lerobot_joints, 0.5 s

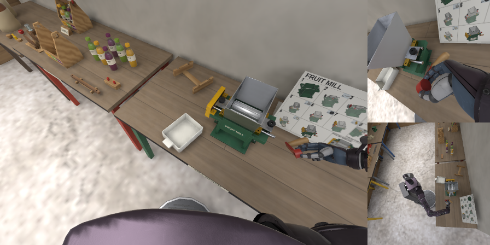R joints -24 73 5 78 127 -61 16, 351 -405 220, -8 90 -43, 76 -22 -61, 24, tips 13 18 104, 20 56 105, 5 55 105, -8 36 47, -18 35 42. Torso joints 839. Base. Head 4 58. Camera 119 1 746, 53 4 -85, 8 -100 0
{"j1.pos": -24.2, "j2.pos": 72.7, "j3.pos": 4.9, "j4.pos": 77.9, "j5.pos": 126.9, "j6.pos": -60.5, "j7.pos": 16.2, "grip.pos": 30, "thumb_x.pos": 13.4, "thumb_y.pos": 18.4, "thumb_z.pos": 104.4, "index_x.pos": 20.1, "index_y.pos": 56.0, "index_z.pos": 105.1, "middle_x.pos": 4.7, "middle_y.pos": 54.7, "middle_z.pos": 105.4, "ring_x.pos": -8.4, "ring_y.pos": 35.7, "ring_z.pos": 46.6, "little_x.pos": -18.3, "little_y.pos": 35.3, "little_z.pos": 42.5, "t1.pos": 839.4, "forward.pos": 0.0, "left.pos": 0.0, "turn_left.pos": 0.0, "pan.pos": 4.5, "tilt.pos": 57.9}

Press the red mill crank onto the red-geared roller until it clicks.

{"j1.pos": 11.6, "j2.pos": 65.5, "j3.pos": -16.6, "j4.pos": 57.7, "j5.pos": 121.1, "j6.pos": -71.7, "j7.pos": 39.8, "grip.pos": 12, "thumb_x.pos": 14.1, "thumb_y.pos": 40.7, "thumb_z.pos": 97.5, "index_x.pos": 18.5, "index_y.pos": 44.8, "index_z.pos": 101.5, "middle_x.pos": 4.5, "middle_y.pos": 42.8, "middle_z.pos": 99.8, "ring_x.pos": -8.9, "ring_y.pos": 35.2, "ring_z.pos": 47.2, "little_x.pos": -17.8, "little_y.pos": 34.5, "little_z.pos": 43.1, "t1.pos": 839.5, "forward.pos": -0.1, "left.pos": 0.0, "turn_left.pos": 0.0, "pan.pos": 4.5, "tilt.pos": 57.9}
